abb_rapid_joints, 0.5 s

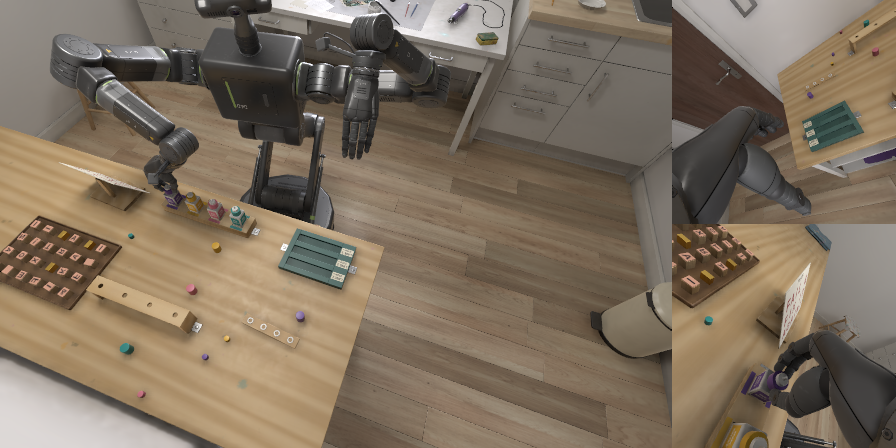R joints 131 22 -123 109 109 -102 172, 420 -181 101, 0 -2 -100, -15 -99 3, 20, tips 15 27 125, 24 64 125, 6 62 126, -11 43 56, -22 42 51. L joints 154 79 -90 118 101 -104 41, 349 352 336, 0 0 -100, -100 0 0, 96, tips 15 12 123, 21 -106 124, 4 -106 125, -13 -107 122, -28 -104 102. Torso joints 190. Base. Camera 973 409 901, -54 -7 -84, -17 98 2
T_ROB_R: MoveAbsJ [131.2,21.8,-123.3,109.1,109.0,-101.6,172.0], vmax, fine, tool0;
T_ROB_R: g_MoveTo 20.3;
T_ROB_R: Set_thumb [15.1,27.5,124.7];
T_ROB_R: Set_index [24.2,63.6,125.2];
T_ROB_R: Set_middle [6.3,61.9,125.5];
T_ROB_R: Set_ring [-10.5,43.3,55.7];
T_ROB_R: Set_little [-22.1,42.1,50.9];
T_ROB_L: MoveAbsJ [153.6,79.0,-90.2,118.2,101.4,-103.6,40.6], vmax, fine, tool0;
T_ROB_L: g_MoveTo 96.0;
T_ROB_L: Set_thumb [15.1,12.0,123.1];
T_ROB_L: Set_index [21.1,-105.7,124.2];
T_ROB_L: Set_middle [4.0,-106.2,125.3];
T_ROB_L: Set_ring [-12.5,-106.9,121.5];
T_ROB_L: Set_little [-28.1,-104.4,102.2];
Set_torso [190.4];
Set_base [0.0,0.0,0.0];

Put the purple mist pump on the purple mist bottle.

T_ROB_R: MoveAbsJ [134.5,26.1,-123.0,122.5,92.0,-95.5,151.8], vmax, fine, tool0;
T_ROB_R: g_MoveTo 33.8;
T_ROB_R: Set_thumb [15.3,22.9,124.7];
T_ROB_R: Set_index [24.2,71.1,125.2];
T_ROB_R: Set_middle [6.3,71.2,125.5];
T_ROB_R: Set_ring [-10.5,41.9,58.7];
T_ROB_R: Set_little [-22.1,41.1,53.4];
T_ROB_L: MoveAbsJ [153.7,78.9,-90.1,118.1,101.5,-103.7,40.6], vmax, fine, tool0;
Set_base [0.0,0.2,0.0];
